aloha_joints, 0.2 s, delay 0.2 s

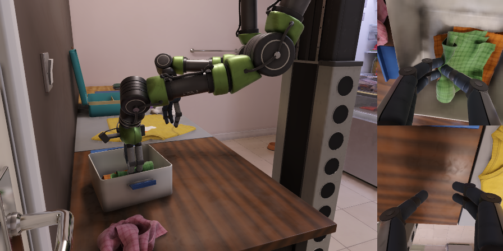R joints 22 -13 103 35 -111 64, 342 -264 122, 0 0 -100, 19 -98 0, 42, tips 0 -30 146, 12 29 147, -12 29 147. L joints -13 16 63 35 -68 103, 548 58 75, -1 7 -100, 17 -98 -8, 0, tips 0 9 143, 12 -3 146, -12 -4 145. Torso joints 793. Base. Camera 627 792 425, -31 -91 -28, -95 32 1
[-0.235, 0.283, 1.100, 0.617, -1.182, 1.797, 0.00, 0.000, 0.009, 0.143, 0.012, -0.003, 0.146, -0.012, -0.004, 0.145, 0.388, -0.223, 1.803, 0.612, -1.940, 1.109, 0.33, 0.000, -0.030, 0.146, 0.012, 0.029, 0.147, -0.012, 0.029, 0.147, 0.793, 0.000, 0.000, 0.000]

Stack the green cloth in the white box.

[-0.329, 0.395, 0.852, 0.343, -1.094, 1.938, 0.00, 0.000, -0.015, 0.130, 0.012, 0.017, 0.134, -0.012, 0.014, 0.135, 0.388, -0.224, 1.804, 0.612, -1.940, 1.109, 0.34, 0.000, -0.031, 0.146, 0.012, 0.029, 0.147, -0.012, 0.030, 0.147, 0.793, 0.000, 0.000, 0.000]
